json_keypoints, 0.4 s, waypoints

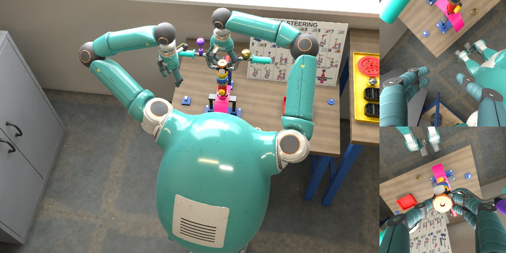R 434 91 378, 0 0 -100, 19 98 0, 37, tips 0 -28 145, 12 26 147, -12 26 146. L 282 245 421, 0 0 -100, -61 -79 0, 52, tips 0 35 146, 12 -34 146, -12 -34 146. Base. Camera -630 -194 1704, 48 21 -85, 29 -95 -7
{"right": {"points": [433.3, 91.5, 498.2, 428.0, 63.4, 378.2, 439.0, 119.4, 378.2], "thumb": [0.0, -27.9, 145.5], "index": [11.5, 26.4, 146.7], "middle": [-11.5, 26.0, 146.1]}, "left": {"points": [282.4, 244.3, 541.2, 260.3, 216.2, 421.2, 304.0, 273.3, 421.3], "thumb": [0.0, 35.1, 145.6], "index": [11.5, -33.9, 146.3], "middle": [-11.5, -33.9, 146.5]}, "base": [0.0, 0.0, 0.000]}

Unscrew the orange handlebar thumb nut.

{"right": {"points": [433.0, 91.4, 497.8, 416.9, 75.5, 377.8, 449.8, 107.3, 377.9], "thumb": [0.0, -20.0, 143.6], "index": [11.5, 20.1, 145.2], "middle": [-11.5, 20.2, 145.4]}, "left": {"points": [282.3, 244.3, 540.8, 260.0, 216.0, 420.7, 304.1, 273.5, 420.8], "thumb": [0.0, 35.4, 145.6], "index": [11.5, -34.3, 146.4], "middle": [-11.5, -34.0, 146.5]}}
